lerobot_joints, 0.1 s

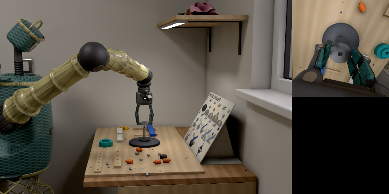R joints 125 23 66 105 -61 -75 -24, 667 32 134, 0 0 -100, -100 -8 0, 54. Torso joints 456. Camera 696 -1839 519, -1 99 -14, 100 1 -1
{"j1.pos": 125.1, "j2.pos": 23.5, "j3.pos": 65.6, "j4.pos": 105.0, "j5.pos": -60.7, "j6.pos": -74.7, "j7.pos": -24.0, "grip.pos": 48, "t1.pos": 456.1}

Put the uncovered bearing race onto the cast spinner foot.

{"j1.pos": 125.0, "j2.pos": 23.6, "j3.pos": 65.3, "j4.pos": 105.4, "j5.pos": -61.0, "j6.pos": -74.2, "j7.pos": -23.9, "grip.pos": 44, "t1.pos": 456.1}
